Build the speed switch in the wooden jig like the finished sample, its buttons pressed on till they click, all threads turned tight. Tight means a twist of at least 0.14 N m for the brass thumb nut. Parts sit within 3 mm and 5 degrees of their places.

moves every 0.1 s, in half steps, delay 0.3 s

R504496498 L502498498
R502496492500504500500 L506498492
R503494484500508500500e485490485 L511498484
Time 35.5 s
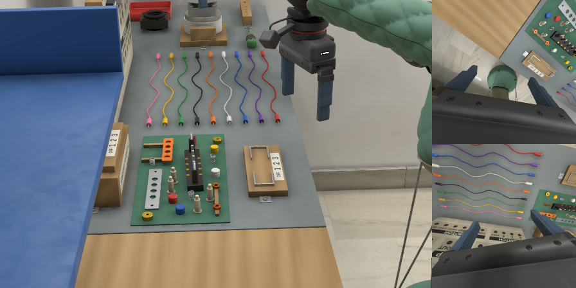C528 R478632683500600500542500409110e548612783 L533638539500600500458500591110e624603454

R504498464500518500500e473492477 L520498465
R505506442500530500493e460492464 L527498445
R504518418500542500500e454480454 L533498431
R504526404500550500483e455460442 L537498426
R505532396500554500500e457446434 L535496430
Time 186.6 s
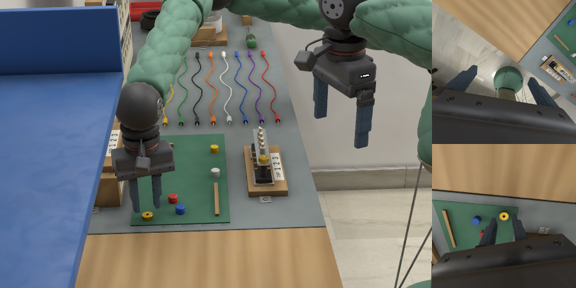C528 R459696547500600500406500465031e493617667 L545637514500600500458500591110e645610444

R500512502
hold
hold
R502496502500500500481
hold
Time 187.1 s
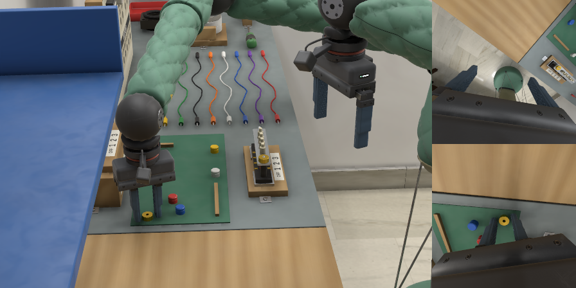C528 R458701547500600500406500465031e493619667 L545637514500600500458500591110e645610444

hold
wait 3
R502486504500496500500
R504474506500490500500
R513458515498474500500
R525448529498454500500
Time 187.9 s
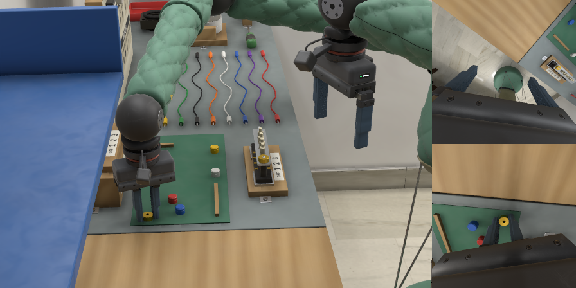C528 R459701547500600500406500465021e493619667 L545637514500600500458500591110e645610444

R544444550500434500500e502486546
R559448565500424500500e503486560
R569456573500420498500e503494570
R571464575502418498500
R574468579502414500500
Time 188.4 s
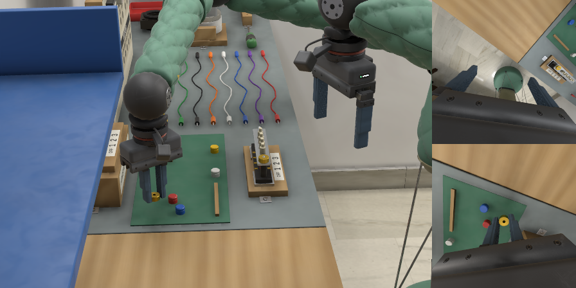C528 R465689554499600500427500431021e494614680 L544637514500600500458500591110e645610444

R573476577500416498500
R574478581500416498500e507512574
R576480582502416498500e509512572
R578482582502416500500e511514571
R576486582500416498500e513518571
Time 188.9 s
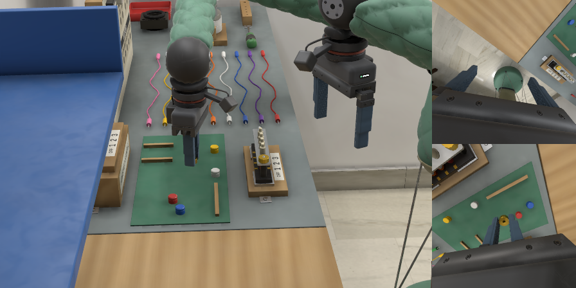C528 R484681574500600500494500400021e496614702 L545637514500600500458500591110e645611444

R572486579500418498500e515518569
R569490575502424498500e513520563
R565494569502430500500e513520557
R555496559500442500500
R546498548500456498500
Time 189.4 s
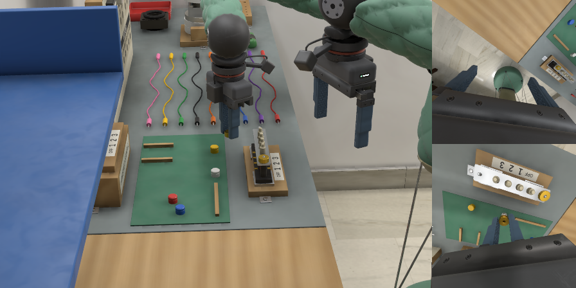C528 R503677595500600500564500423021e501617723 L545637514500600500458500591110e645611444

R536500538500470498500
R523506525
R512512511502496500500
R504512504
R502510500
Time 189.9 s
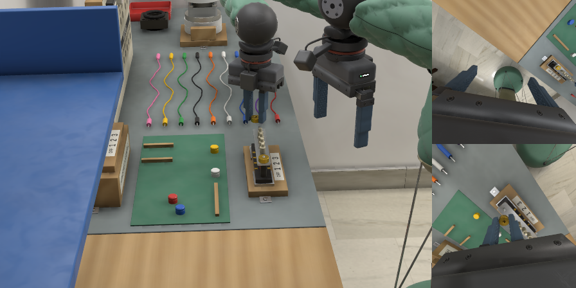C528 R515677608500600499590500456021e504620734 L544637514500600500458500591110e645611444

R502508500
R502508502
R502508502
R502506502
Re498498496
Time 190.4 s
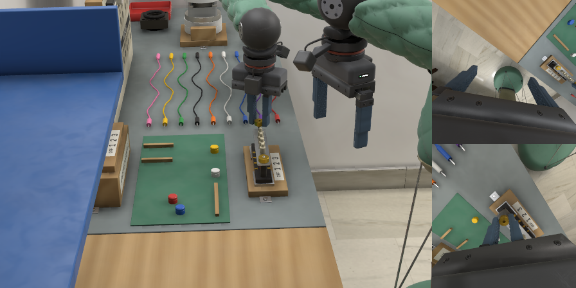C528 R516681608500600501590500457021e503622733 L544637514500600500458500591110e645611444

R500500500
hold
hold
R502502502
R502506502498508500500
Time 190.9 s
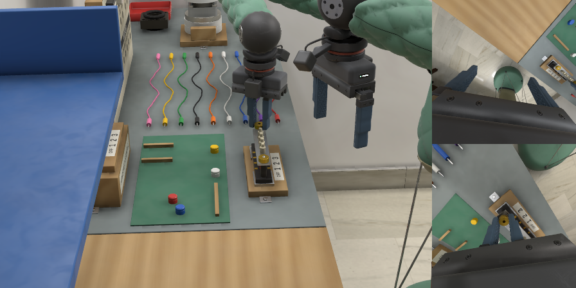C528 R516682608500600501590500457021e503621733 L544637514500600500458500591110e645611444

R502506502498546500500
R502500502500588500500e500490494
R502498502502612500500
R502498502500616500500e502482492
R502498502500616500500
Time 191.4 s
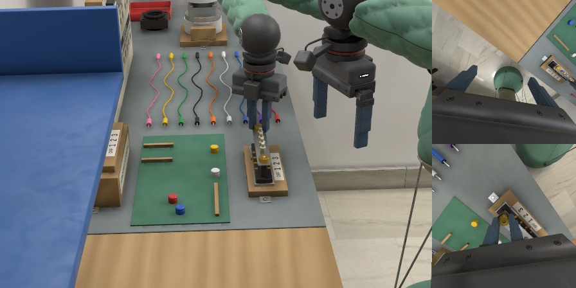C528 R516684608500600500579500438021e504621733 L544637514500600500458500591110e645611444

R502498502500616500500e502482492
R502498502500614500500
R502498502500612500500e502482492
R502498502500614500500
R502498502500614500500e502480490
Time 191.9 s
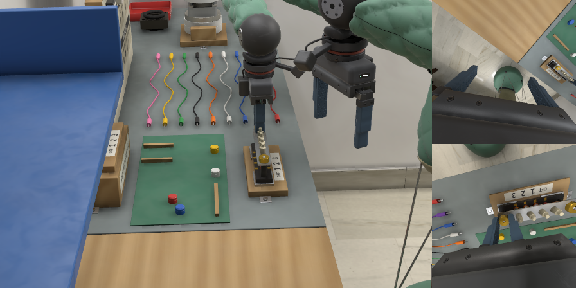C528 R516684608500600500485500401021e505616733 L544637514500600500458500591110e645611444

R502498502500614500500
R502498502500616500500e504478490
R502498502500616500500
R502498502500616500500e504478490
R502498502500614500500
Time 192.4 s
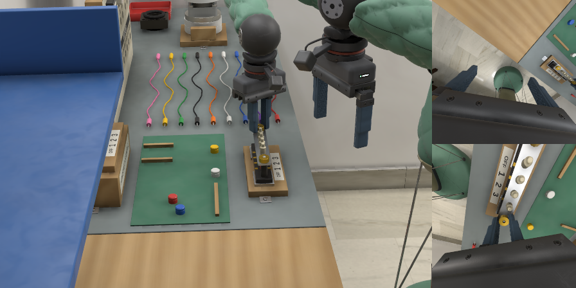C528 R516684608500600500407500463021e507610733 L544637514500600500458500591110e645611444

R502498502500612500500e505476488
R502498502500614500500
R502498502500614500500e507474486
R502498502500616500500
R502498502500616500500e507472486
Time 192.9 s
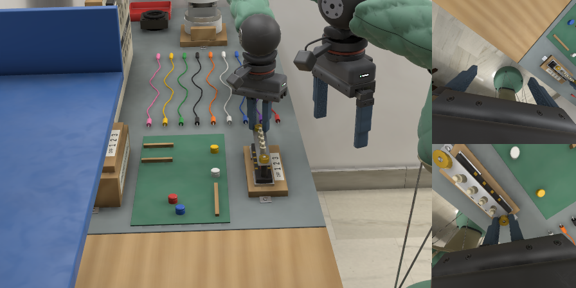C528 R516684608500600500422500562021e509603732 L544637514500600500458500591110e645611444

R502498502500616500500
R502498502500616500500e509470484
R502498502500614500500
R502498502500612500500e511468482
R502498502500614500500
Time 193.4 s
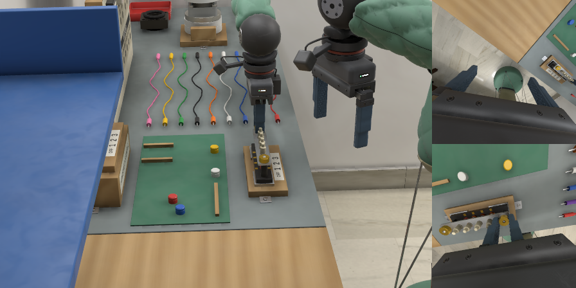C528 R516684608500600500516500599021e513595730 L544637514500600500458500591110e645611444

R502498502500606500500e511468480
R502498502500568500500
R502498502500526500500
hold
hold
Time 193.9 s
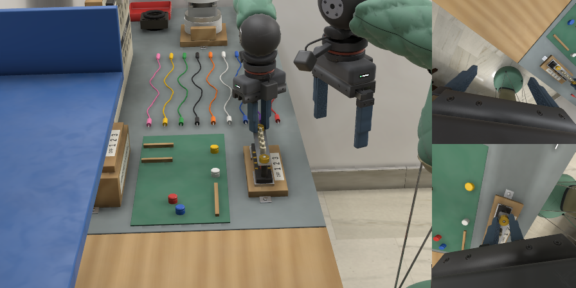C528 R516684608500600500591500542021e517586727 L544637514500600500458500591110e645611444

R502498502500500500510
R502498502500500500504
R502498502500492500500
R500498502500452500500
R500498500500410500500e478534501
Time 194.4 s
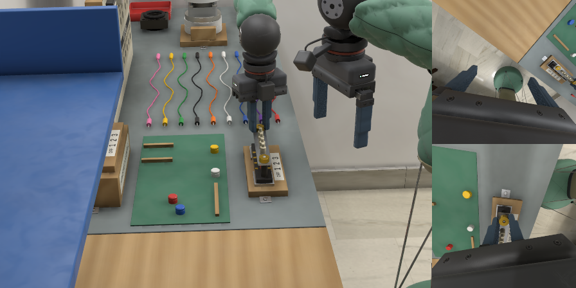C528 R516684608500600500593500537031e517586727 L544637514500600500458500591110e645611444

R500498502500388500500
R502498502500386500500e480538503
R502500502500384500500
R502498500500386500500e480536501
R502498500500386500500
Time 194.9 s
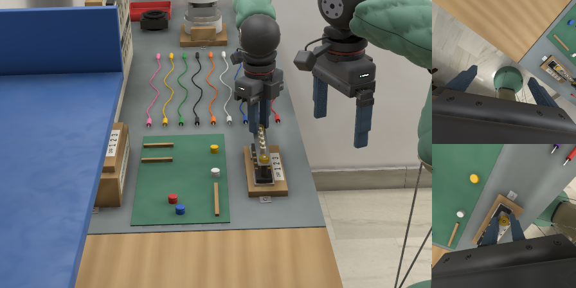C528 R516684608500600500551500586025e513594730 L544637514500600500458500591110e645611444

R502498500498384500500e484532501
R502498502500384500500
R502496502500384500500e486530499
R502498502500386500500
R502498502500386500500e486530499
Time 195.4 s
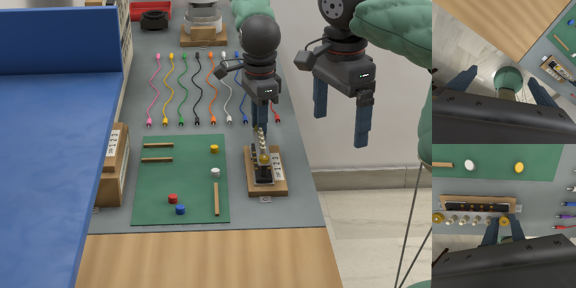C528 R516684608500600500451500587025e510602731 L544637514500600500458500591110e645611444

R502498502500384500500
R502498502500384500500e488528497
R502500500500384500500
R502498500500386500500e488526495
R500498502500382500500
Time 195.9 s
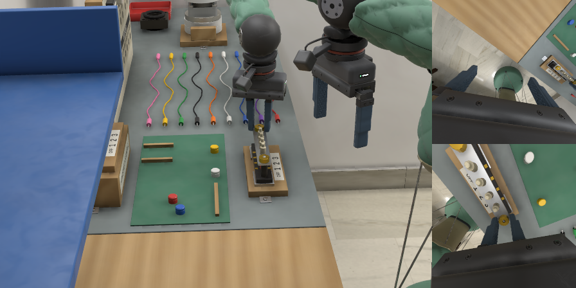C528 R516684608500600500400500500025e507609733 L544637514500600500458500591110e645611444

R502496502500384500500e490522498
R502498502500384498500
R502498500500384500500e488526493
R502500500500386500500e490522494
R502498500500384500500
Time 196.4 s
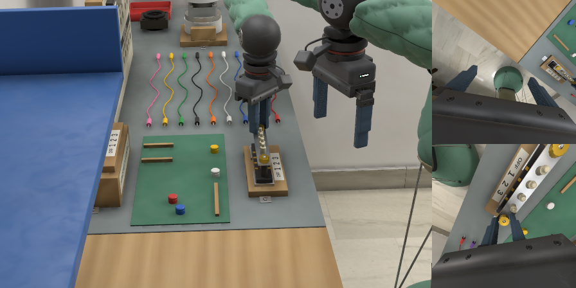C528 R516684608500600500451500413025e505615733 L544637514500600500458500591110e645611444

R502498502500384500500e490526496
R500498502500382500500
R502498500500384500500e490522494
R502498500500392500487
R502496502500432500500
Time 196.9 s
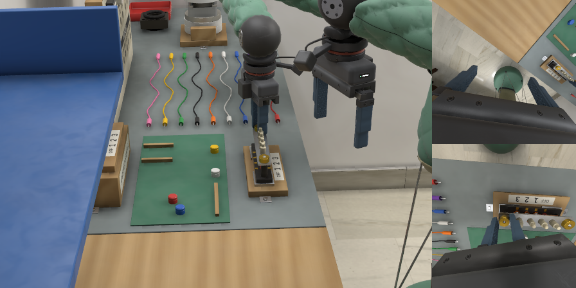C528 R516684608500600500551500414025e504621733 L544637514500600500458500591110e645611444

R500498502500474500500
hold
R502498502500508500500e498496492
R502498502500546500500e500490494
R502498502500588500500
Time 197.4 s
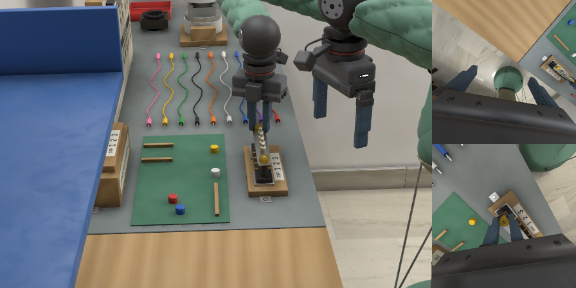C528 R516684608500600500592500461021e503624733 L544637514500600500458500591110e645611444

R502498502500610500500e502484494
R502498502500612500500
R502498502500612500500e502484492
R502498502500614500500
R502498502500614500500e502482492
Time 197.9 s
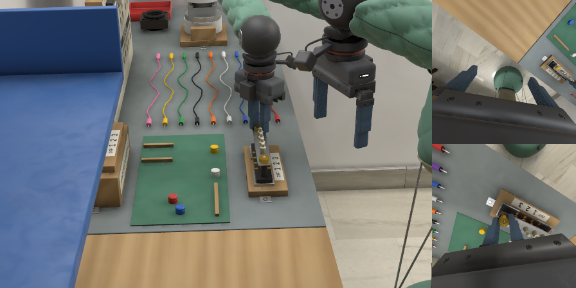C528 R516684608500600500551500414021e504619733 L544637514500600500458500591110e645611444

R502498502500614500500
R502498502500612500500e502482492
R502498502500614500500
R502498502500614500500e502480490
R502498502500614500500
